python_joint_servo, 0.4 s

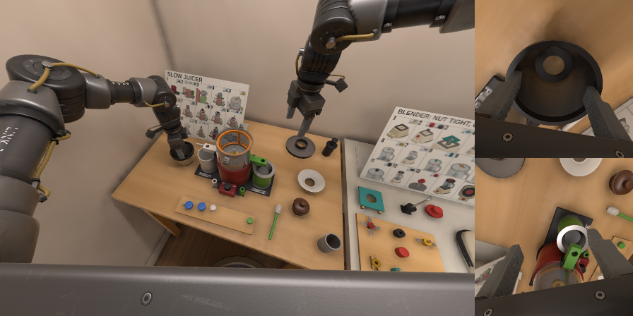R joints 120 19 -122 96 -66 26 -120, 550 -180 292, 0 0 -100, -97 -26 0, 76. L joints 94 22 -123 74 -60 12 67, 605 257 84, 0 0 -100, 98 22 0, 74. Torso joints 764. Base. Head 1 53. Camera 124 2 672, 60 1 -80, 2 -100 0
right.servo_j([2.100, 0.328, -2.124, 1.676, -1.154, 0.459, -2.099])
right.gripper.move(0.076)
left.servo_j([1.636, 0.386, -2.155, 1.296, -1.041, 0.201, 1.167])
left.gripper.move(0.074)
torso.move(0.764)
base.move(0.000, 0.000, 0.000)
head.move(0.018, 0.929)

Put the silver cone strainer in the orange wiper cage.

right.servo_j([2.102, 0.331, -2.123, 1.682, -1.154, 0.457, -2.097])
left.servo_j([1.687, 0.400, -2.133, 1.347, -1.084, 0.211, 1.191])
left.gripper.move(0.080)
